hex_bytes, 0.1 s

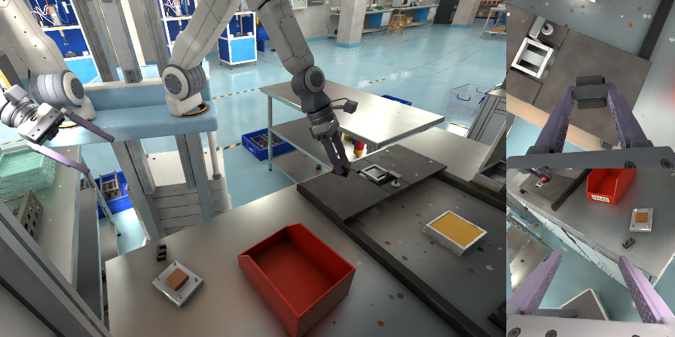R -373 281 494, 79 61 -5, -37 40 -84, 80. L 229 399 580, 41 88 -25, -53 1 -85, 43. Camera 521, -3 57 82, 100 5 0

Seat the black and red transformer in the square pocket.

80080080080080080000087670085077E80B89C959
